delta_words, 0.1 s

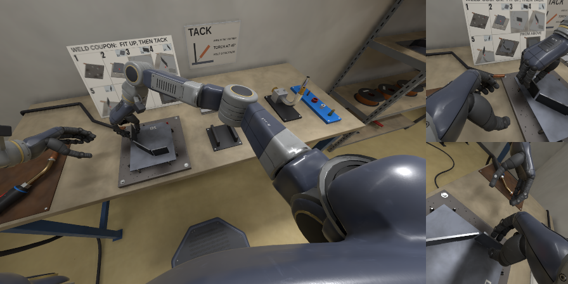R -317 437 360, -1 100 1, -93 -1 -37, 19, tips 15 29 124, 24 64 125, 7 64 125, -10 40 66, -22 39 59. L -421 405 275, 57 80 20, 33 0 -94, 64, tips 15 -7 124, 21 -86 126, 4 -86 125, -12 -87 122, -27 -89 109. Base. Camera 509, 0 81 58, 100 0 0

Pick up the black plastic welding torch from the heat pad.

R right 1 up 20 tipaway 0 open 1t500500500i500500500m500500500r500500500l500500500 L right 0 close 1t501500500i500500500m500501500r499500499l500501500 B500500500
